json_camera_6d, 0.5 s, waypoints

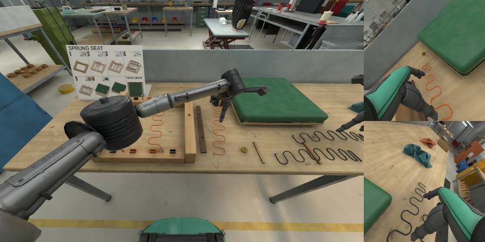R 687 36 483, -4 69 73, 100 2 4, 95, tips 15 -9 124, 24 99 126, 6 103 125, -10 40 66, -21 39 59. L 179 -45 567, 0 71 70, -14 70 -70, 96, tips 15 9 124, 24 -103 125, 6 -103 125, -10 -40 67, -21 -39 59. Base. Head 0 38. Camera 466, 0 -68 -73
{"right": {"position": [0.687, 0.036, 0.483], "rotation": [-0.007, -0.727, 0.687, 0.999, 0.024, 0.035], "gripper": 0.095, "thumb": [0.015, -0.009, 0.124], "index": [0.024, 0.099, 0.126], "middle": [0.006, 0.103, 0.125], "ring": [-0.010, 0.040, 0.066], "little": [-0.021, 0.039, 0.059]}, "left": {"position": [0.179, -0.045, 0.567], "rotation": [0.990, 0.102, -0.096, -0.140, 0.697, -0.703], "gripper": 0.096, "thumb": [0.015, 0.009, 0.124], "index": [0.024, -0.103, 0.125], "middle": [0.006, -0.103, 0.125], "ring": [-0.010, -0.040, 0.067], "little": [-0.021, -0.039, 0.059]}, "base": [0.000, 0.000, 0.000], "head": [0.000, 0.662]}

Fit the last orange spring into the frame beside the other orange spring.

{"right": {"position": [0.693, 0.041, 0.488], "rotation": [0.011, -0.727, 0.686, 0.999, 0.033, 0.018], "gripper": 0.095, "thumb": [0.015, -0.009, 0.124], "index": [0.024, 0.103, 0.125], "middle": [0.006, 0.103, 0.125], "ring": [-0.010, 0.040, 0.065], "little": [-0.022, 0.039, 0.059]}, "left": {"position": [0.179, -0.046, 0.567], "rotation": [0.990, 0.102, -0.097, -0.141, 0.698, -0.702], "gripper": 0.096, "thumb": [0.015, 0.009, 0.124], "index": [0.024, -0.103, 0.126], "middle": [0.006, -0.104, 0.125], "ring": [-0.011, -0.040, 0.066], "little": [-0.021, -0.039, 0.059]}, "base": [0.000, 0.000, 0.000], "head": [0.000, 0.662]}
